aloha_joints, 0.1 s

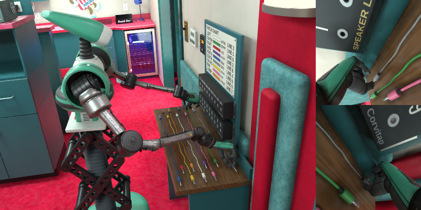R joints 34 32 -39 73 -5 -46 31, 634 -312 817, 25 -41 -88, 97 11 23, 0, tips 14 37 124, 16 58 125, 6 44 71, -10 40 63, -21 39 57. L joints 42 33 -52 78 -3 -69 36, 603 301 839, 6 56 -83, -100 -2 -8, 12, tips 15 -28 125, 15 -65 126, 6 -43 74, -10 -40 66, -22 -39 59. Torso joints 318. Base. Camera 217 -1347 1638, 8 91 -41, 99 -13 -8
[0.729, 0.571, -0.914, 1.359, -0.047, -1.208, 0.626, 0.12, 0.015, -0.028, 0.125, 0.015, -0.065, 0.126, 0.006, -0.043, 0.074, -0.010, -0.040, 0.066, -0.022, -0.039, 0.059, 0.586, 0.552, -0.689, 1.280, -0.089, -0.811, 0.550, 0.00, 0.014, 0.037, 0.124, 0.016, 0.058, 0.125, 0.006, 0.044, 0.071, -0.010, 0.040, 0.063, -0.021, 0.039, 0.057, 0.318, 0.000, 0.000, 0.000]

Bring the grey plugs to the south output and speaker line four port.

[0.729, 0.572, -0.914, 1.360, -0.047, -1.208, 0.626, 0.12, 0.015, -0.028, 0.124, 0.015, -0.065, 0.125, 0.006, -0.043, 0.074, -0.010, -0.040, 0.066, -0.022, -0.039, 0.059, 0.569, 0.566, -0.685, 1.309, -0.087, -0.822, 0.554, 0.00, 0.016, 0.044, 0.122, 0.017, 0.051, 0.123, 0.006, 0.044, 0.069, -0.010, 0.041, 0.060, -0.020, 0.039, 0.054, 0.318, 0.000, 0.000, 0.000]
